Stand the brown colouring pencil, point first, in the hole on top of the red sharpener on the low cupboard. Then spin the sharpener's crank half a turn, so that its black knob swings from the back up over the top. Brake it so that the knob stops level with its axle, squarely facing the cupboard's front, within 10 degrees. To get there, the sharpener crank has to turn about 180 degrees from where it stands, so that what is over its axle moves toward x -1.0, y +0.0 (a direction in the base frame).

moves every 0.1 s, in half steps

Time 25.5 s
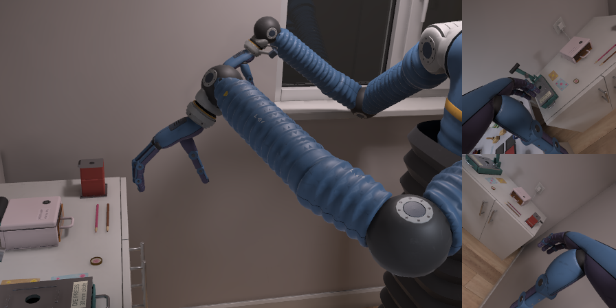C523 R508621665500600500402500481116t515473639i523611642m506611642r489611637e628635703 L472622505500600500598500519117t515527639i523389642m506389642r489389637e565594408

R503496499 L503496499
hold
Rr500488501
Rr499450491
Ri501500500r500429464
Rr502442437
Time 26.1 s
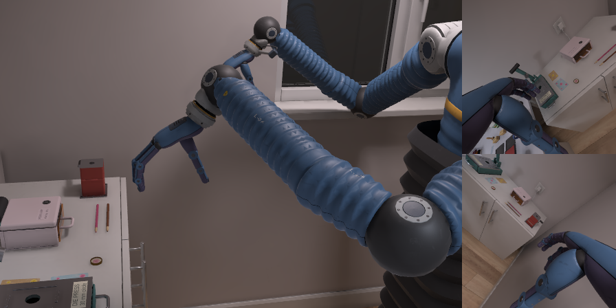C523 R508621665500600500402500481116t515473639i524611642m506611642r489544611e628635703 L472622505500600500598500519117t515527639i523389642m506389642r489389637e565594409

Rr502475448
hold
Rr501500493
hold
R499498493t500503501i500496500m500496500
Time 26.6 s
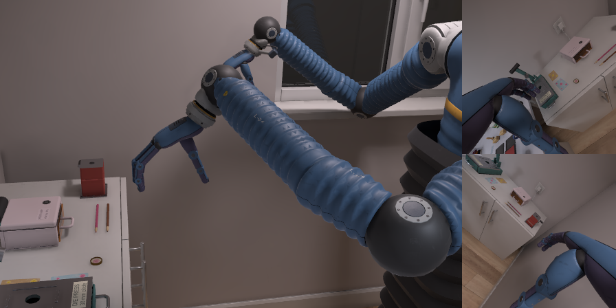C523 R508621665500600500402500481116t515473639i524610642m506611642r491531571e628635703 L472622505500600500598500519117t515527639i523389642m506389642r489389637e565594409

R492500486t500506502i500493500m500493500
R476506473t500509502i500491500m500490500
R460514460t500511502i500490500m500490500
R446522448t500510503i500490500m500490500 L502498496
R436528438t500510502i500490500m500490500
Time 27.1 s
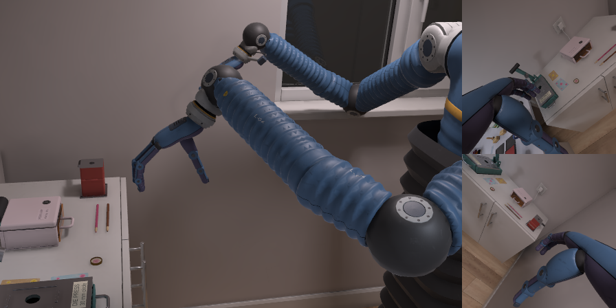C523 R498626656501600500402501481092t515487643i524594642m506595642r492531571e620632703 L472622505500600500598500519117t515527639i523389642m506389642r489389637e565594409

R429530429t500511500i500490500m500490500
R427530429t500510498i500490500m500490500e426514464
R429528429i500490500m500489500e425524454
R429530429t500502497i500490500m500489500e423528444
R427530429t500504499i500489500m500489500
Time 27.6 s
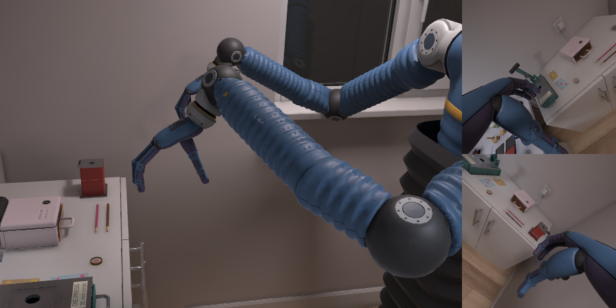C523 R478636638501600500402501481065t515498642i524578642m506577642r492531571e601635694 L472622505500600500598500519117t515527639i523389642m506389642r489389637e565594408

R427530429t500506501i500489500m500490500 L503494499
R429530429t500509501i500489500m500490500
R429530429t500511501i500490500m500490500
R426528430t500511501i500495500
R426528430t500510501i500494500m500495500
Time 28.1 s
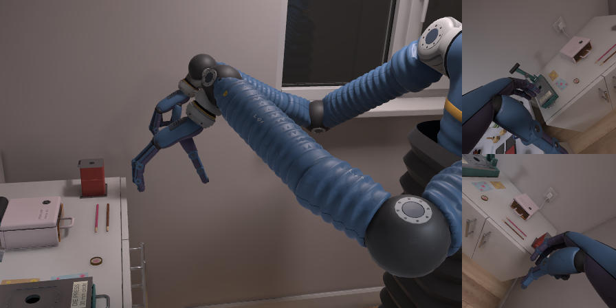C523 R457644619501600500402501481035t515513644i524563642m506562642r492531571e582640677 L472622505500600500598500519117t515527639i523389642m506389642r489389637e565594409

R429530429501500503500t500510500m500496500
R431530430i500499500m501500500
R430530432t500510501i499494498m500494498r500501498
R430530432t500501500i500499500m500499500r500500499
R435534435t500502499
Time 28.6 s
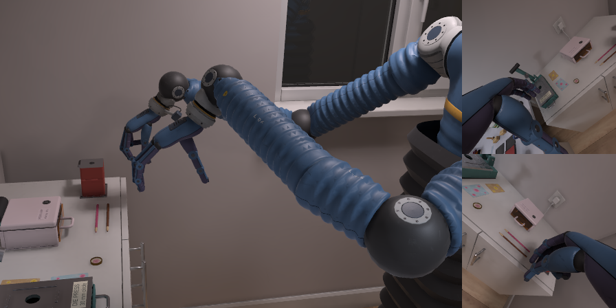C523 R437654601501600500402501481019t515523645i524557642m506558642r492531570e566642657 L472622505500600500598500519117t515527639i523389642m506389642r489389637e565594409

R441536441t500510500i499497499m500497499r500500499
R448540449t500501500i500501500m500501500r500500501
R454542455
R458544459m500502501
R460544460
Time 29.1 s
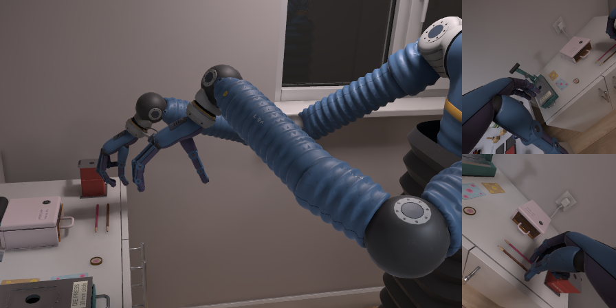C523 R424666588501600500402501481019t515525644i524558642m506559642r492531571e557643642 L472622505500600500598500519117t515527639i523389642m506389642r489389637e565594409

R464540462
R468534467
R477524476
R486514483
R495506493
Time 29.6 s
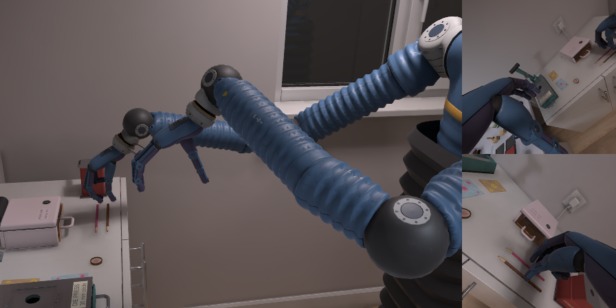C523 R416674582500600500402500481019t515524644i524559642m506558642r492531571e552642632 L472622505500600500598500519117t515527639i523389642m506389642r489389637e565594409

R500498496
hold
hold
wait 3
R503492499
R504492500
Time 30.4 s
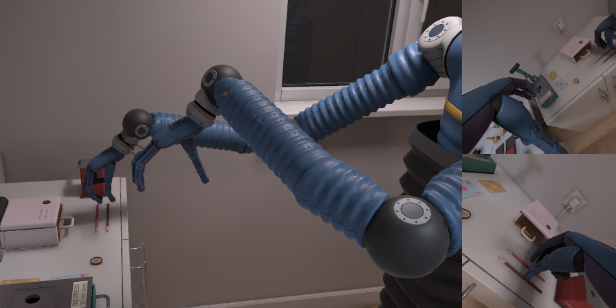C523 R416674582500600500402500481019t515524644i524559642m506558642r492531571e552642632 L472622505500600500598500519117t515527639i523389642m506389642r489389637e565594409

hold
hold
hold
R504510497
R504528497
R504548497
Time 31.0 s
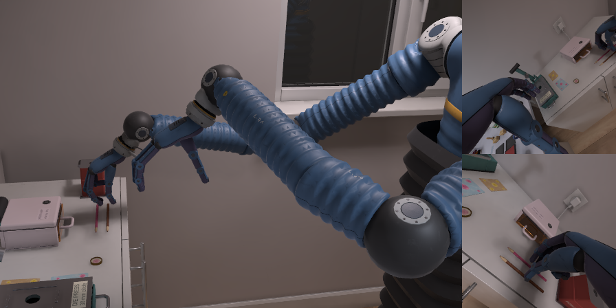C523 R417677582500600500402500481019t515524644i524559642m506558642r491531571e553643631 L472622505500600500598500519117t515527639i523389642m506389642r489389637e565594409

R504554497
R504546497
R501532498
R503520499
R504512497
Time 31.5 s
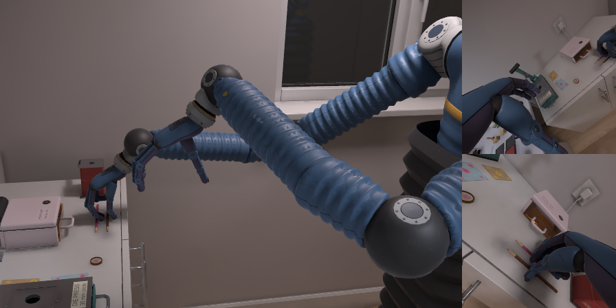C523 R417689581500600500402500481019t515524644i524559642m506558642r492531571e555646629 L472622505500600500598500519117t515527639i523389642m506389642r489389637e565594409

R503504499
hold
hold
Rt500502500i500498500m500498500
Rt500505500i500495500m500495500
Rm500495500
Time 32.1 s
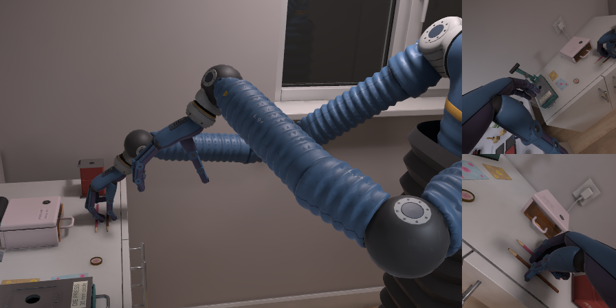C523 R417689581500600500402500481016t515525644i524556642m506556642r492531571e555646629 L472622505500600500598500519117t515527639i523389642m506389642r489389637e565594409

Rt500505500i500495500m500495500
Rt500505500i500495500m500495500
R503500499i500495500m500495500
Rt500505500i500495500m500495500
Rt500505500i500495500m500496500
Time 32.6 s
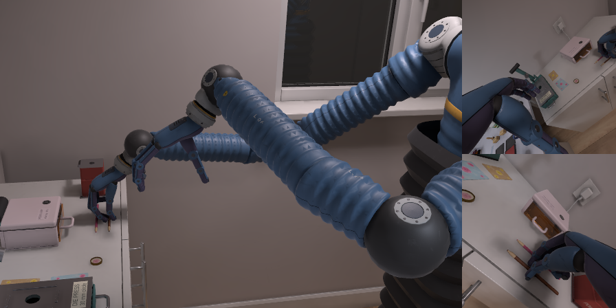C523 R417689581500600500402500481006t514527644i524548642m506548642r492531571e555646629 L472622505500600500598500519117t515527639i523389642m506389642r489389637e565594409

hold
Rt501502500i499500500m500499499
R503500499500502500500t501504500i499499499m500498498r500501497
R505500496500508500500r500500496
R507498492500518500500t501505500m500498499r500500496
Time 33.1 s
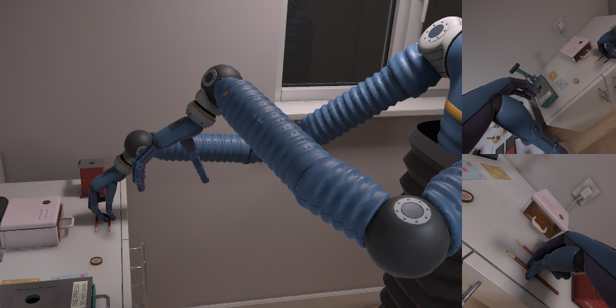C523 R417689581500600500401500483003t514528644i523546642m506546642r491532568e555647629 L472622505500600500598500519117t515527639i523389642m506389642r489389637e565594409

R510498485500528500500m500499500r500501497
R511498481500534500500
R512498477502538501500
R511498479502540501500m500497499r500500499
R511498479500540500500
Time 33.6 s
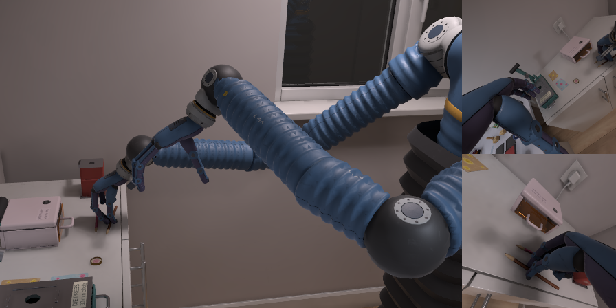C523 R419689577500600500401500514003t514529644i523546642m507547642r491533565e556650622 L472622505500600500598500519117t515527639i523389642m506389642r489389637e565594409

R511498479500540500500
R511498479502540501500
R511498479502540501500
R510498478500540500500
R510498478500540500500e485492453
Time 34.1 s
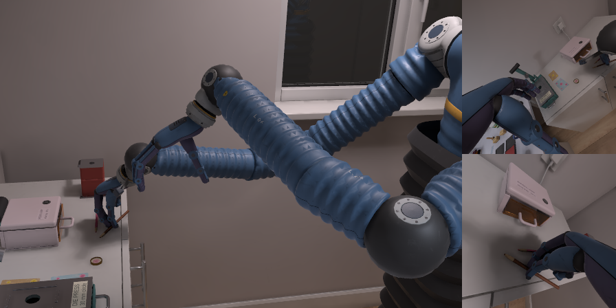C523 R421689572500600499412500548002t514529644i523545642m507547642r491533564e555652611 L472622505500600500598500519117t515527639i523389642m506389642r489389637e565594409

R511498479503540499500
R511498481503540499500
R511498479500540500500
R511498481500540500500
R511498479500540500500
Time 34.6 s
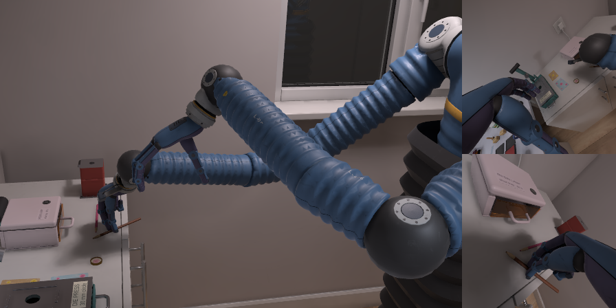C523 R423689567500600500435500576002t515529644i523546642m507546642r491533564e553650600 L472622505500600500598500519117t515527639i523389642m506389642r489389637e565594409

R511498481502538501500
R510498485503532499500
R508498489501524498500
hold
R504498497500504500500
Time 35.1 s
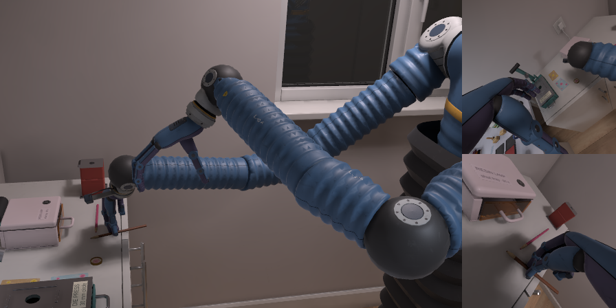C523 R424689564500600500456500590002t515529644i523546642m507546642r491533564e550648591 L472622505500600500598500519117t515527639i523389642m506389642r489389637e565594409

hold
hold
Rt500502500m500499499
Rt500501500m500499500
Rt500499500i500501500m500501500
hold
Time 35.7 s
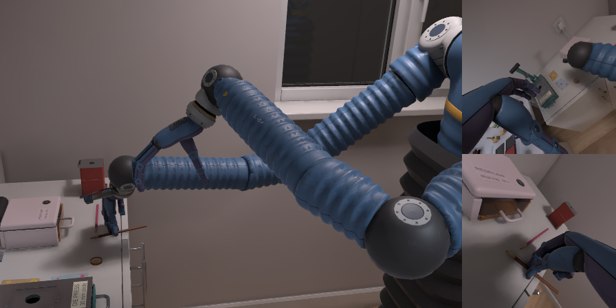C523 R425689564500600500456500590003t515529644i523546642m507547642r491533564e550647591 L472622505500600500598500519117t515527639i523389642m506389642r489389637e565594409

Rt500499500i500501500m500501500
Rt500498500i500501500m500501500
Rt500495500i500504500m500503500
Rt500491500i500510500m500509500r500499502
Rt500491500m500510500r500499504
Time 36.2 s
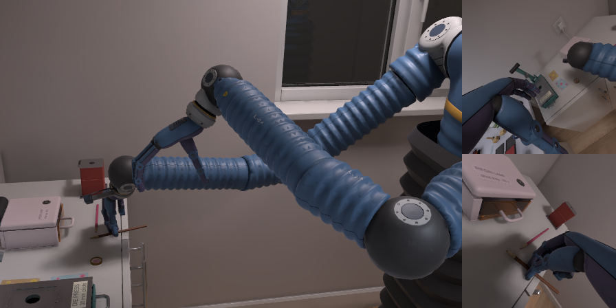C523 R425689564500600500456500590011t515525644i523552642m507552642r491532565e550648591 L472622505500600500598500519117t515527639i523389642m506389642r489389637e565594409

R503498499t500491500r500499504
Rm500502500r500500503
R508496502r500500502
R517496507502500501500i500501500
R530496512507500504500r500500501
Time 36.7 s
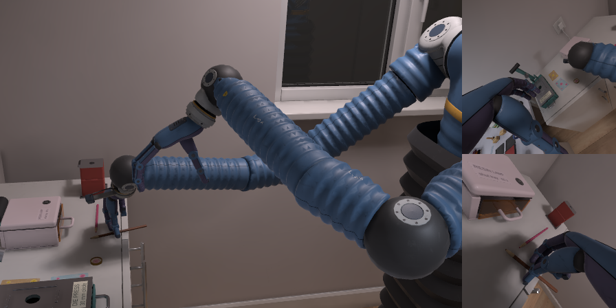C523 R426689564500600500456500590025t515517644i523558642m507558642r492532570e551649592 L472622505500600500598500519117t515527639i523389642m506389642r489389637e565594409

R543494517511498506500t499500500
R553496520512496507500t499501500e534534539
R555496521512496507500t500503500
R548500517511498504500t500504500
R536504513508498502500t500504500
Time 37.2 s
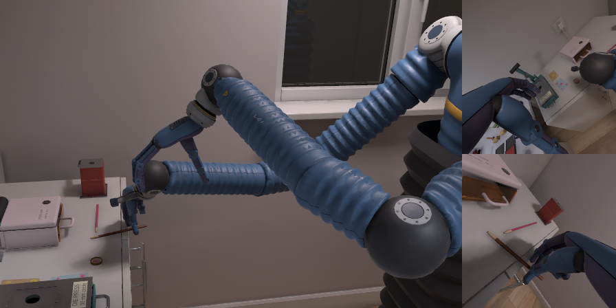C523 R438689570494599511454488588023t515520644i523558642m507558642r491532570e561658601 L472622505500600500598500519117t515527639i523389642m506389642r489389637e565594409

R521506507504500502500t500504500
R509506505502500501500t500503500
Rt500503500
R502498501
hold
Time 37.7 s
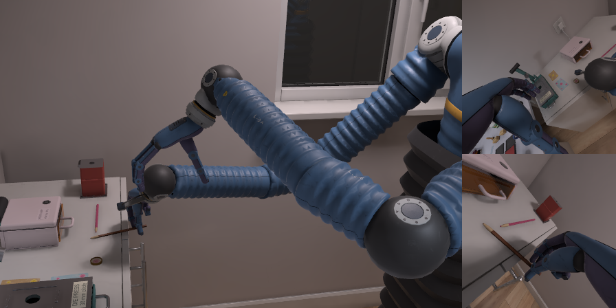C523 R440691571493599513454486588019t515525644i523558642m507558642r491532570e563660603 L472622505500600500598500519117t515527639i523389642m506389642r489389637e565594409

hold
Rt500503500i500497500m500496500
Rt500505500i500496500m500495500
Ri500496500m500495500
Rt500504499i500496500m500495500
Rt500504499i500496500m500495500
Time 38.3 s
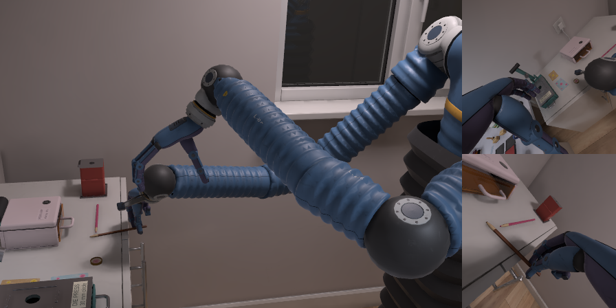C523 R440691571494599513454486588007t515530644i524553642m507551643r491532570e563660603 L472622505500600500598500519117t515527639i523389642m506389642r489389637e565594409

Rt500499500i500496500m499494500
Rt500502500i500499499m499498498
Rt500507500i499498498m499497497r500500498
Rt501514499i499497498m500497497r500500496
Rm500496498
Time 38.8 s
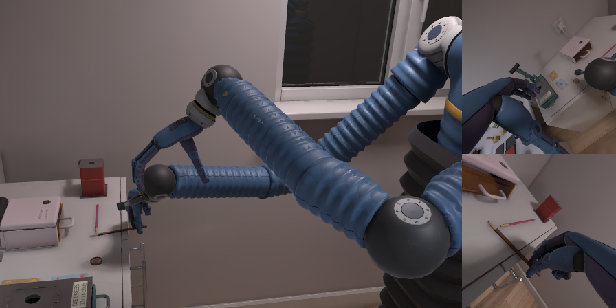C523 R440691571494599513454486588005t515532644i523552642m506551642r492532567e563660603 L472622505500600500598500519117t515527639i523389642m506389642r489389637e565594409

Rt501511500i499495499m500495498r500500496
Ri499495498m500494497r500501496
Ri499494498
Rt500509499r500501497
Ri499495498r500501497
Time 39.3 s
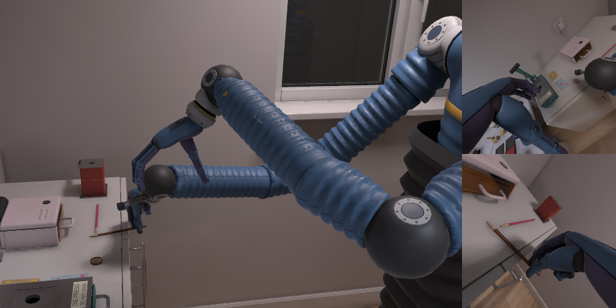C523 R440691571494599513454486588005t515532644i524552642m507551642r491533562e563660603 L472622505500600500598500519117t515527639i523389642m506389642r489389637e565594409

R503492499
R502482501r500501497
R496466507503498499500
R485446519509494500500r499502498
R473432533516488500500
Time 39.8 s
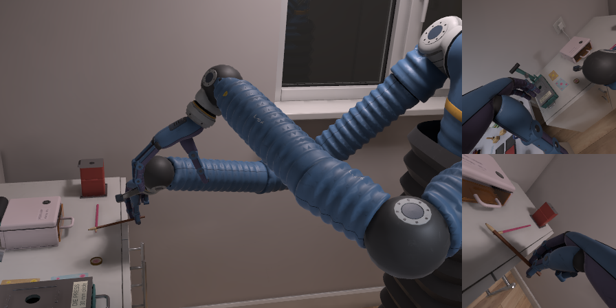C523 R438683574493598517451482585005t515532644i524552642m507551642r491535558e561658605 L472622505500600500598500519117t515527639i523389642m506389642r489389637e565594409

R461426547522482498500
R456426556524480497500e458454543
R455424557524478497500
R456426556526478498500
R458428552527476496500
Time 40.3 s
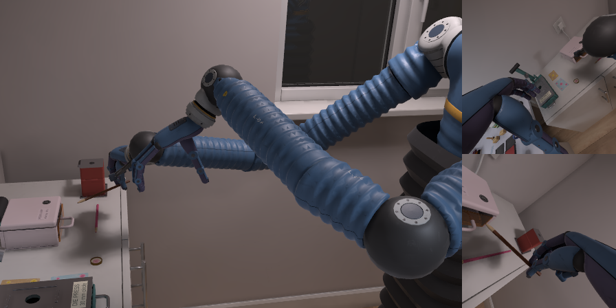C523 R426664589491592538435466568005t515532644i524552642m507551642r490536558e552648616 L472622505500600500598500519117t515527639i523389642m506389642r489389637e565594409

R461430551529476497500
R462432550529476497500
R463438546529476497500
R465442543528476499500e483460543
R469446540528476499500
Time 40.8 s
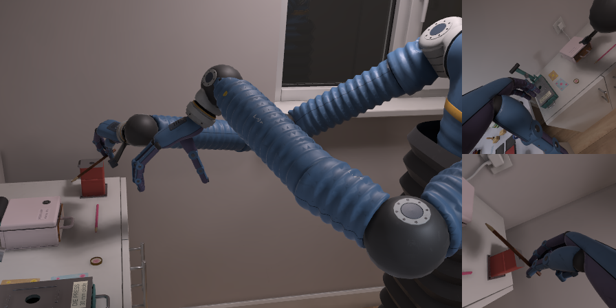C523 R415647603482580558422453541005t515532644i524552642m507551642r490536558e547637628 L472622505500600500598500519117t515527639i523389642m506389642r489389637e565594409

R472446539529476497500
R476452535527476496500
R477456533526476498500
R479460530528476499500
R480464528529476497500
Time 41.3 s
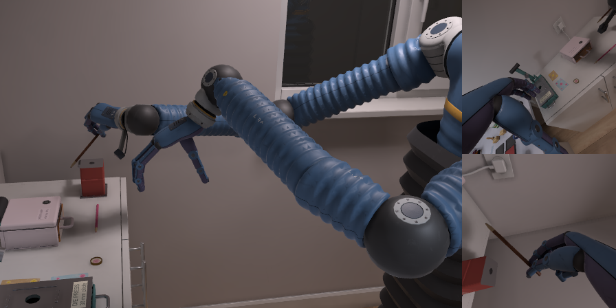C523 R407636614470563572415449509005t515532644i524552642m507551642r490536558e546630641 L472622505500600500598500519117t515527639i523389642m506389642r489389637e565594409

R482468524529476497500
R485472524529476497500
R488474523529476497500
R489476521527474496500
R490480518527474496500e508474543
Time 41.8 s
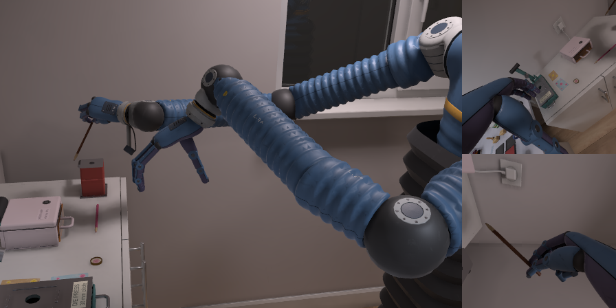C523 R402629620455544577414454477005t515532644i524552642m507551642r490536558e549624653 L472622505500600500598500519117t515527639i523389642m506389642r489389637e565594409

R493484517529476497500
R494488515528476499500
R495490513528476499500
R498492512527476496500t502510499m499495498
R499494511527476496500
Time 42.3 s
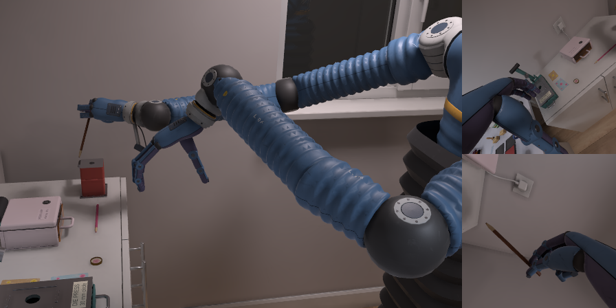C523 R399626624439525575422466448005t515532644i524552642m506551642r490536558e552618664 L472622505500600500598500519117t515527639i523389642m506389642r489389637e565594409

R500496509529476497500
R501500507529476497500
R502500508529476497500
R503502506527476496500
R503502506527476496500
